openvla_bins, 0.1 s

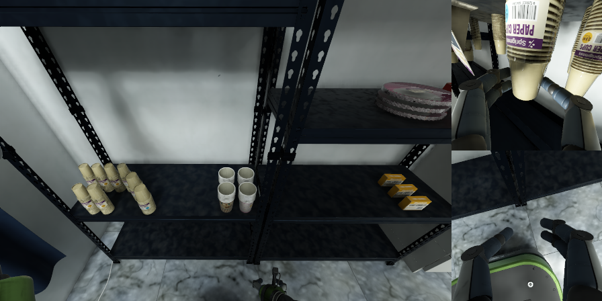R 172 533 689, 12 34 93, 98 9 -16, 44, tips 0 -31 145, 12 30 146, -12 31 146. L -425 -437 281, 64 -47 60, -77 -40 50, 44, tips 0 30 145, 12 -32 147, -12 -29 146. Base. Head 0 38. Camera 1277, 0 -79 -62

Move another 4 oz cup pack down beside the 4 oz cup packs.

128 128 128 128 128 128 90 128 128 128 128 128 128 128 128 128 127 131 114 126 127 129 59 128 128 128 128 128 128 128 128 128 128 128 128 128 128
